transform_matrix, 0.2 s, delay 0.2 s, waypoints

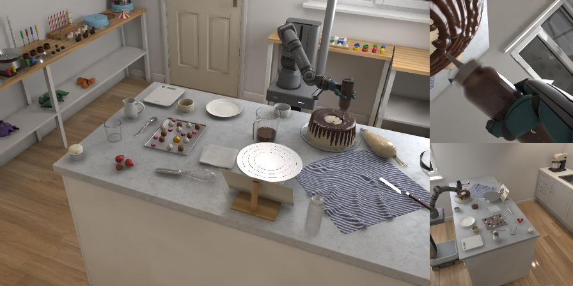R 502 382 247, 77 64 -4, -64 77 0, 27, tips 13 20 103, 18 64 105, 4 55 104. Base. Camera 2326 477 1162, -76 -32 -57, -39 92 1
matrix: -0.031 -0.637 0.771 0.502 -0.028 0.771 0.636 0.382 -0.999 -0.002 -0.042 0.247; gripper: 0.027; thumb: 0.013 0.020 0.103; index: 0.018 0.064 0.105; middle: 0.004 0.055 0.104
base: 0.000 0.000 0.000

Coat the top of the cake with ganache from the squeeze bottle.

matrix: -0.035 -0.639 0.769 0.502 -0.031 0.770 0.638 0.382 -0.999 -0.001 -0.047 0.248; gripper: 0.014; thumb: 0.013 0.027 0.102; index: 0.017 0.062 0.104; middle: 0.004 0.055 0.105
